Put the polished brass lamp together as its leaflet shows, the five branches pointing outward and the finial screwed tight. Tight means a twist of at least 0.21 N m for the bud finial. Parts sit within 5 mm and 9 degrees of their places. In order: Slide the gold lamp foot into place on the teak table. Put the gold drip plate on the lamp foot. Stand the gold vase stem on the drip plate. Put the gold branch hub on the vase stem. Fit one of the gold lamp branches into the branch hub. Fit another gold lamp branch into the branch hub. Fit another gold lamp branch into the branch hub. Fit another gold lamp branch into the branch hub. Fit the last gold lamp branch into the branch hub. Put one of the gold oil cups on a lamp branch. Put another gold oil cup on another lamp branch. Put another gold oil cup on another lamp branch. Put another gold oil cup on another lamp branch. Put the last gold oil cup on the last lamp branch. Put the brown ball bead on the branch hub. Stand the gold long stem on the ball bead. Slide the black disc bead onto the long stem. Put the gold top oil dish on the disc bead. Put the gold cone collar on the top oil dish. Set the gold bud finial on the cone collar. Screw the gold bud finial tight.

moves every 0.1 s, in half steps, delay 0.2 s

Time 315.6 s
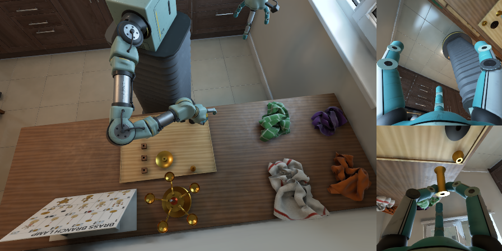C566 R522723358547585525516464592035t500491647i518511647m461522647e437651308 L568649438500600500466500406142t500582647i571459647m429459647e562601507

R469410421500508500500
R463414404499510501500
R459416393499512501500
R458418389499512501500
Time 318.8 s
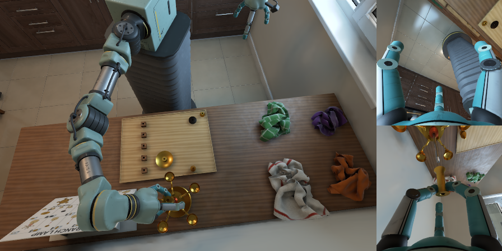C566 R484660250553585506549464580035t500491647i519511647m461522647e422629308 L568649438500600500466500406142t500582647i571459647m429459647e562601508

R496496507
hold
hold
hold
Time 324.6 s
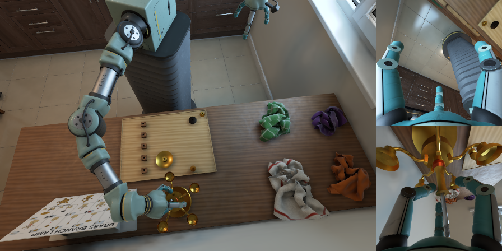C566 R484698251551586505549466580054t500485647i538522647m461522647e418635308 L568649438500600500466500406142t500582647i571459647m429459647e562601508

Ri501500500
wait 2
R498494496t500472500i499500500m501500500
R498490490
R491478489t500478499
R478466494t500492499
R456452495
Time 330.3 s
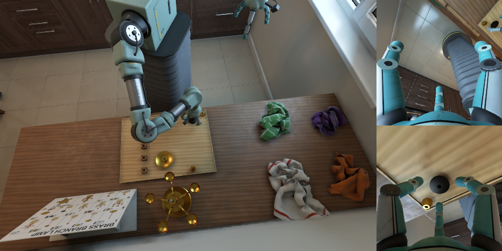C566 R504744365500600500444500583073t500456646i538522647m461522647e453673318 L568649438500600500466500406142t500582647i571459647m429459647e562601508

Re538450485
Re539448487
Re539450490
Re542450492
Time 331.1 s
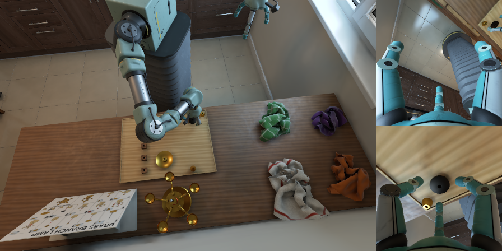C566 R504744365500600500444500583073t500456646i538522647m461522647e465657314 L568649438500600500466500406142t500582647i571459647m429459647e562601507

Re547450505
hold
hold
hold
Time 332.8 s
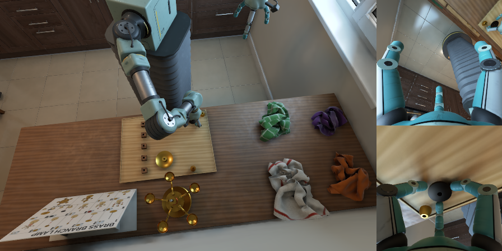C566 R504751365500600500444500583050t500466637i528516637m472517637e474652316 L568649438500600500466500406142t500582647i571459647m429459647e562601508

Ri508504501m493504501
Rt500495499i510505502m491505502
Rt500499500i499499497m501500497
Ri496498497m503499497
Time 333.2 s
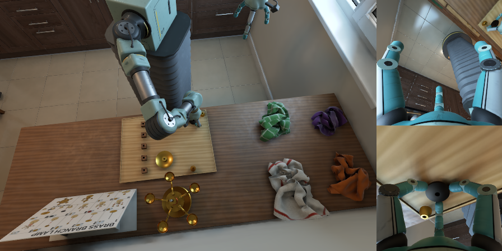C566 R504752365500600500444500583051t500466636i529516636m472516636e474653316 L568649438500600500466500406142t500582647i571459647m429459647e562601508

Rm504498497
Ri496498499m503498499
Ri495497499m504497499
Ri495497499m505497499
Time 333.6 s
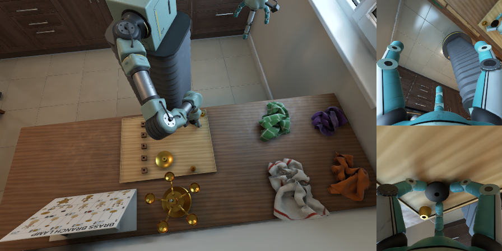C566 R504752365500600500444500583048t500465636i526515633m474515633e474653316 L568649438500600500466500406142t500582647i571459647m429459647e562601508

Ri495497500m505497500
Rt500502499i499500500m501500500
Rt500506497i497499498m503499498
Rt500506497i496498497m504498497
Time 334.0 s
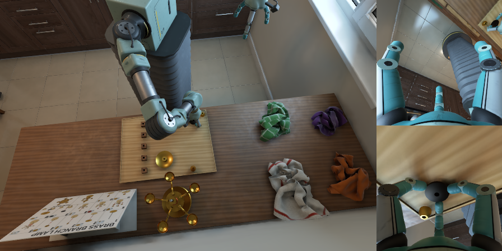C566 R504752365500600500444500583042t500465636i522512633m477513633e474653316 L568649438500600500466500406142t500582647i571459647m429459647e562601508

hold
Rt500505497i496497498m505497498
hold
hold
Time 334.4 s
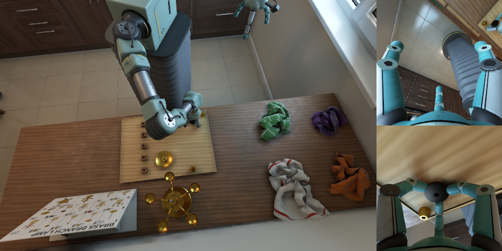C566 R504752365500600500444500583040t500467634i521513632m478513632e474653316 L568649438500600500466500406142t500582647i571459647m429459647e562601508

R499484501
R499470501
R499452501
R499438501
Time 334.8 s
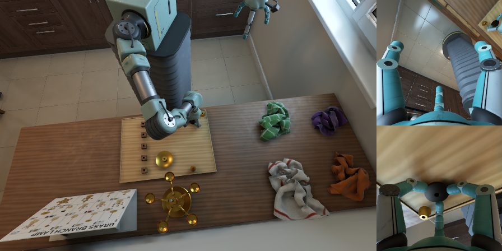C566 R504751365500600500444500583039t500468633i521513632m478513632e473652315 L568649438500600500466500406142t500582647i571459647m429459647e562601508

R497420500
R497404494
R494390473t500503499e466424478
R492384449
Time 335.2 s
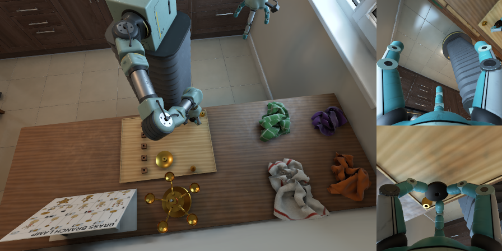C566 R503739365500600500444500583039t500468633i521513632m478514633e471645313 L568649438500600500466500406142t500582647i571459647m429459647e562601508

R486392420499502501500
R479404398499504501500
R479414384500504500500
R478416378500504500500
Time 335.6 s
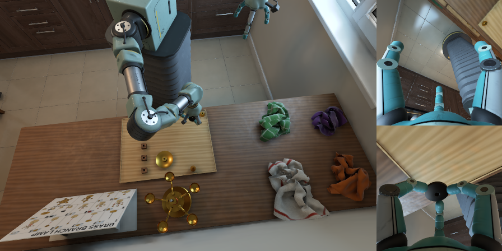C566 R502722354500600500444500583039t500468633i521513632m478513633e458633308 L568649438500600500466500406142t500582647i571459647m429459647e562601508

R480418376500504500500
R480418379
R480418379500504500500
R480418379
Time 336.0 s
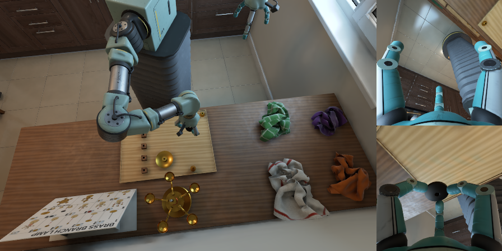C566 R499710333500600500446500584039t500468633i521513632m478513633e438627306 L568649438500600500466500406142t500582647i571459647m429459647e562601508

R478418378499504501500t500503500i495497498m505496497
R480418376
R478418378499504501500
R480418376
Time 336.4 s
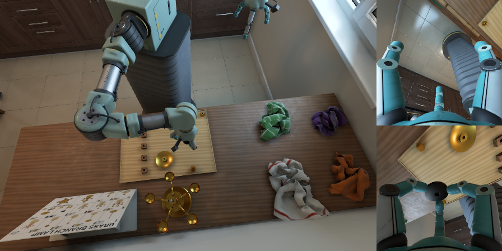C566 R496697313500600500448500585039t500467634i521513633m478513632e426627307 L568649438500600500466500406142t500582647i571459647m429459647e562601508

R478416378
R480418376497502500500
R480420376497504500500
R478426378
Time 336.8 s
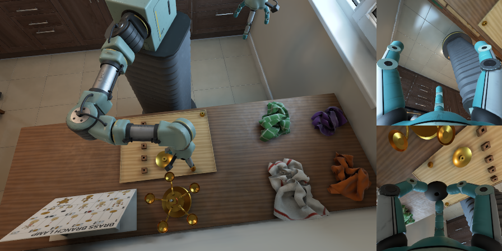C566 R493684292500600501449499586039t500467634i521512633m478513632e423626307 L568649438500600500466500406142t500582647i571459647m429459647e562601508

R480442379497504500500
R479460384
R479480395499502501500
R481494410499502501500
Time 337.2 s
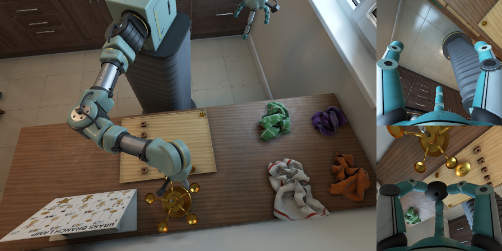C566 R490675272500600501451500587039t500467634i521512633m478513632e428622307 L568649438500600500466500406142t500582647i571459647m429459647e562601508

R485502433e550480499
R491504454497502500500i495498496e537488501
R493500475
hold
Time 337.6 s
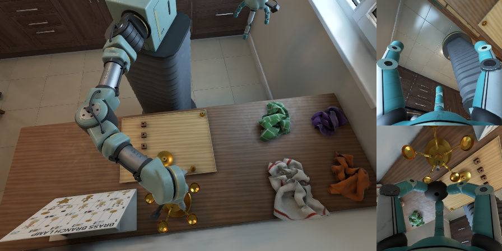C566 R487675259500600501452499588039t500467634i521513633m478513632e435619307 L568649438500600500466500406142t500582647i571459647m429459647e562601508

hold
hold
hold
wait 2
R500494506
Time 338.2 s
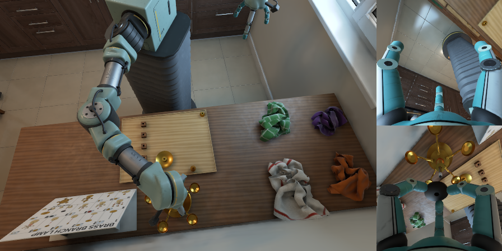C566 R487675257500600500453500588039t500467634i521513632m478513632e435619307 L568649438500600500466500406142t500582647i571459647m429459647e562601508

hold
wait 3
Ri496496497m506497496
hold
hold
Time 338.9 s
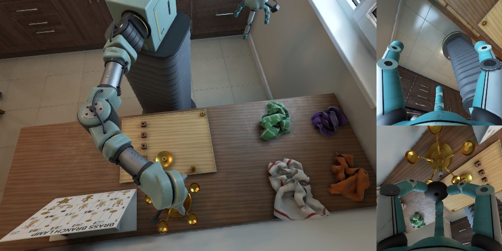C566 R487675258500600500453500588039t500467634i521513632m478513632e435619307 L568649438500600500466500406142t500582647i571459647m429459647e562601508

R492496500504500501500
R486498495507500504500
R477498487512500505500
R472500480514500505500
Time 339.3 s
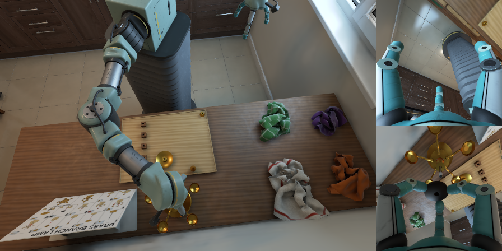C566 R486675257499600502453498588039t500467634i521512632m479513632e437619307 L568649438500600500466500406142t500582647i571459647m429459647e562601508

R474504481514500505500
R480508487512500505500
R488512495
R493514502
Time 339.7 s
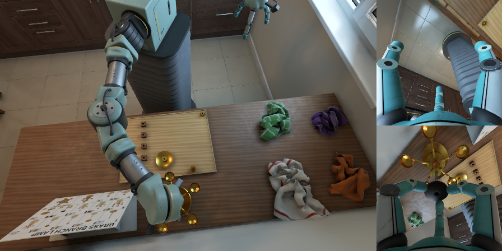C566 R483677254496599510453490588039t500467634i521512632m479513632e444619307 L568649438500600500466500406142t500582647i571459647m429459647e562601508

R494518503
R496518504
R496520504
R497520506
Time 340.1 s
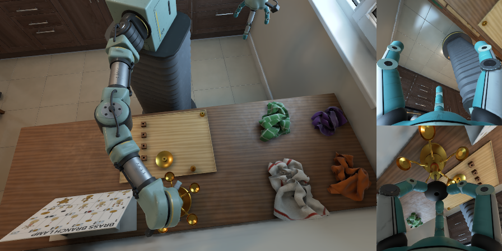C566 R482680253495599511453488587039t500467634i521512632m479513632e446620307 L568649438500600500466500406142t500582647i571459647m429459647e562601508

R497518506i495498498m504496497
R497514506
hold
hold
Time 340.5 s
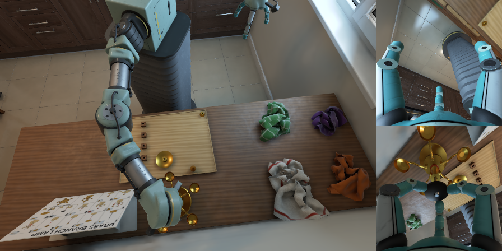C566 R482684253495599511453488587039t500467634i521513632m478513632e445622307 L568649438500600500466500406142t500582647i571459647m429459647e562601508

R497498506
hold
hold
hold
